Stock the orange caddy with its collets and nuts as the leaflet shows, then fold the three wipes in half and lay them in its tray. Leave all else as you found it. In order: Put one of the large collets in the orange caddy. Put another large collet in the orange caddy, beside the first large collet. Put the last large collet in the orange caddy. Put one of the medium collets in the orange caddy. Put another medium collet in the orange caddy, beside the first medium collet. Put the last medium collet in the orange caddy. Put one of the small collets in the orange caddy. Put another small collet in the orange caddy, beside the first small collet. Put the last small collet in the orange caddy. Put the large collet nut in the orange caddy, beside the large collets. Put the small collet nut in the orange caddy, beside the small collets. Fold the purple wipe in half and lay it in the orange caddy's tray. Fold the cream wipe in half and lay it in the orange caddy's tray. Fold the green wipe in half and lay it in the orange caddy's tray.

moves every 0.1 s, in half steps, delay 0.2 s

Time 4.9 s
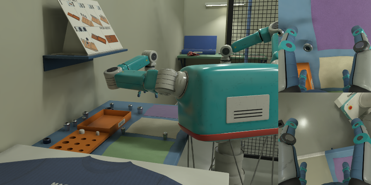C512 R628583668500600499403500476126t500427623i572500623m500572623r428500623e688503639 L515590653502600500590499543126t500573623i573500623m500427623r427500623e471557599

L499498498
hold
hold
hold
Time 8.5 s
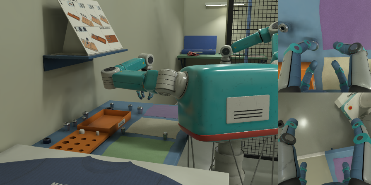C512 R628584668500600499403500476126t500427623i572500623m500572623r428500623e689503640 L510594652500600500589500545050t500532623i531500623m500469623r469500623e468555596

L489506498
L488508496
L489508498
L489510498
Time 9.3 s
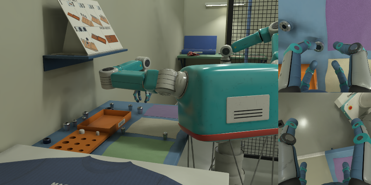C512 R628583668500600499403500476126t500427623i572500623m500572623r428500623e688503640 L506598652500600500589500545050t500532623i531500623m500469623r469500623e466555593

L492508498
L493508497
L494506499
L494504499
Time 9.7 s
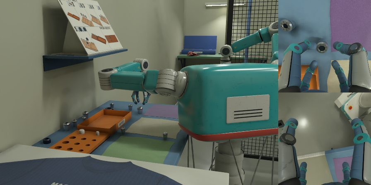C512 R628583668500600499403500476126t500427623i572500623m500572623r428500623e688503639 L503601652500600500589500546050t500532623i531500623m500469623r469500623e465557591

L496504498
L499502498
L499502498
hold
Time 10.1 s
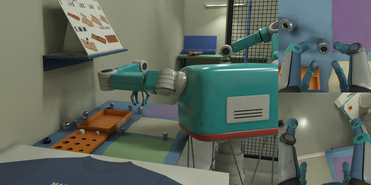C512 R628583668500600499403500476126t500427623i572500623m500572623r428500623e688503639 L502603652500600500589500545050t500532623i531500623m500469623r469500623e464557591

hold
hold
L500500500
L500502500
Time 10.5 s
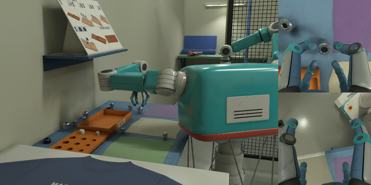C512 R628583668500600499403500476126t500427623i572500623m500572623r428500623e688503640 L502603652500600500589500545050t500532623i531500623m500469623r469500623e464557591

L501506497
L501510497
L500516500
L500518500
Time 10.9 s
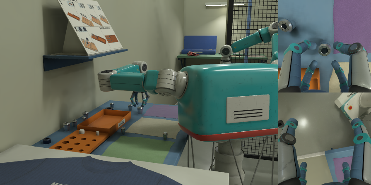C512 R628583668500600499403500476126t500427623i572500623m500572623r428500623e688503640 L502605652500600500589500545050t500532623i531500623m500469623r469500623e464558590

L500516500
L500512500
L500508500
L499504498
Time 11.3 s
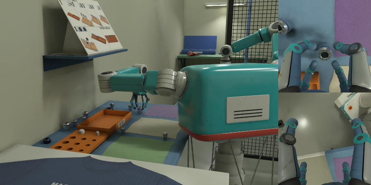C512 R628583668500600499403500476126t500427623i572500623m500572623r428500623e688503640 L502608652500600500589500545050t500532623i531500623m500469623r469500623e464560591

L501500497
hold
hold
Lt500495500i496500500m500504500r504500500
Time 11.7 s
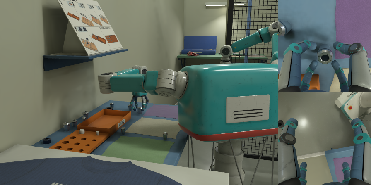C512 R628583668500600499403500476126t500427623i572500623m500572623r428500623e688503640 L502610652500600500589500545050t500532623i531500623m500469623r469500623e464561590

Lt500488500i488500500m500512500r512500500
Lt500487500i488500500m500512500r512500500
Lt500493500i493500500m500507500r507500500
Lt500496498i494500498m500506498r506500498
